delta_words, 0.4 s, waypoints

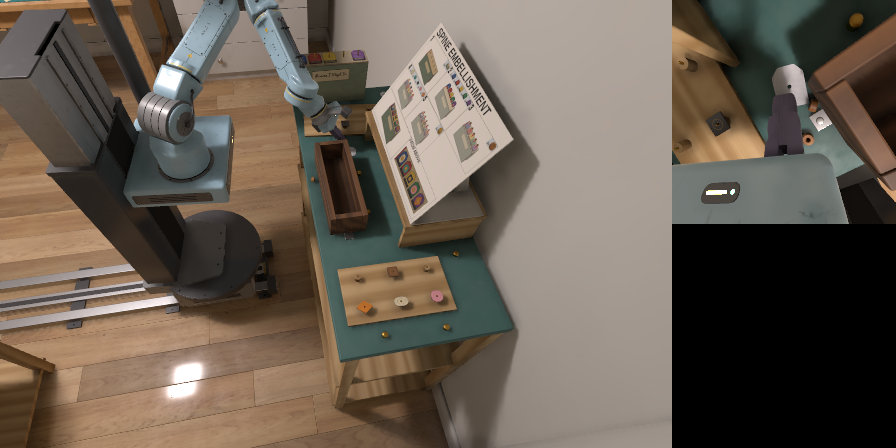R 47 825 869, 63 76 -16, -25 0 -97, 0. Base. Camera 1670, 3 83 55, 100 -4 0

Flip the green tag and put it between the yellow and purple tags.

R right 17 down 22 near 4 tipaway 0 open 1 B500500500
